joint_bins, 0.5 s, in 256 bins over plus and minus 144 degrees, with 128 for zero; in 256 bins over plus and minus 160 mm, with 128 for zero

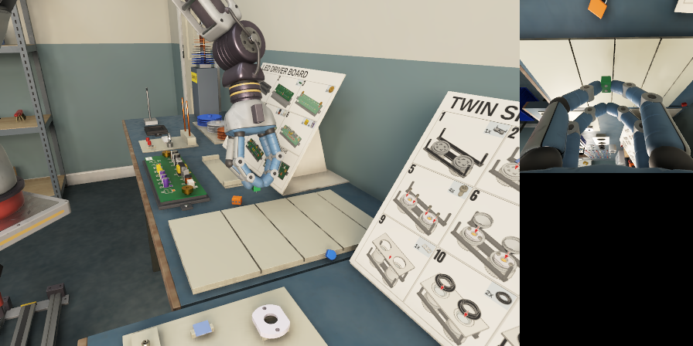R joints 57 29 113 -35 40 17, 508 -486 89, -27 -25 -93, 70 -72 -1, 8, tips 18 -12 146, 18 12 146, -18 5 144, -18 -6 143. Torso joints 361. Base. Camera -45 -692 339, 87 32 -37, 35 -94 0

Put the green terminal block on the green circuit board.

114 123 136 129 130 142 0 128 128 128 128 128 128 128 128 128 128 128 128 128 128 128 128
